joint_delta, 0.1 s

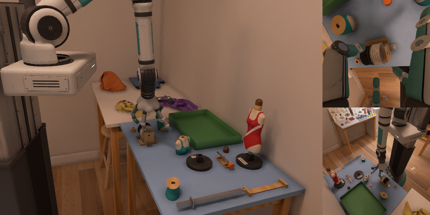R joints -33 48 127 -66 -17 -116, 372 281 119, 2 33 -94, -81 -55 -21, 84, tips 0 -50 147, 111 -36 131, 29 40 147, -30 41 147, -113 -37 129. Torso joints 833. Base. Camera 370 -829 615, 5 93 -36, 100 -4 2

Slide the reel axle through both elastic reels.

R500500499494500505499t500500500i502499498m500500500r499500500l500499500 B500500500
